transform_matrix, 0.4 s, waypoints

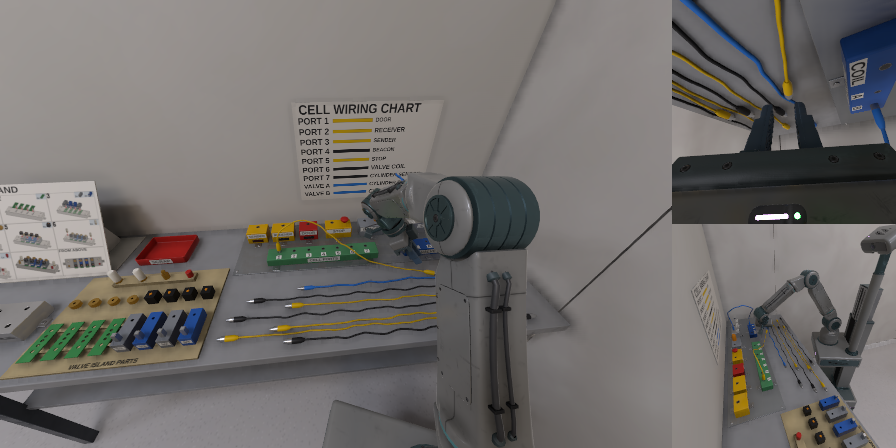R 549 50 74, 1 -64 -77, 100 0 2, 23. Base. Head 14 37. Camera 8 172 579, 77 20 -61, 25 -97 0
matrix: 0.017 1.000 0.013 0.549 0.770 -0.005 -0.638 0.050 -0.638 0.021 -0.770 0.074; gripper: 0.023
base: 0.000 0.000 0.000
head: 0.251 0.652

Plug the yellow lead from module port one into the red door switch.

matrix: -0.020 1.000 0.023 0.560 0.742 0.030 -0.670 -0.006 -0.670 0.003 -0.742 0.022
head: 0.250 0.653
